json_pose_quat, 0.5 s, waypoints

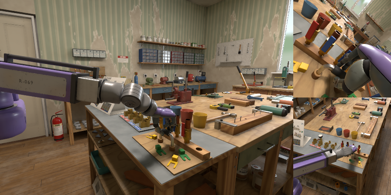R 601 -360 75, 26 -4 -97, 95 -14 26, 25, tips 15 27 122, 24 67 123, 6 67 123, -8 31 78, -18 32 71. Base. Camera 167 -767 323, 62 77 -18, 78 -63 0
{"arm": {"position": [0.601, -0.360, 0.075], "rotation": [0.099, 0.751, 0.646, 0.088], "gripper": 0.025, "thumb": [0.015, 0.027, 0.122], "index": [0.024, 0.067, 0.123], "middle": [0.006, 0.067, 0.123], "ring": [-0.008, 0.031, 0.078], "little": [-0.018, 0.032, 0.071]}, "base": [0.000, 0.000, 0.000]}

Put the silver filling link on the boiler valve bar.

{"arm": {"position": [0.602, -0.361, 0.071], "rotation": [0.099, 0.751, 0.646, 0.087], "gripper": 0.004, "thumb": [0.015, 0.034, 0.120], "index": [0.024, 0.061, 0.122], "middle": [0.006, 0.061, 0.121], "ring": [-0.008, 0.031, 0.077], "little": [-0.017, 0.032, 0.070]}}
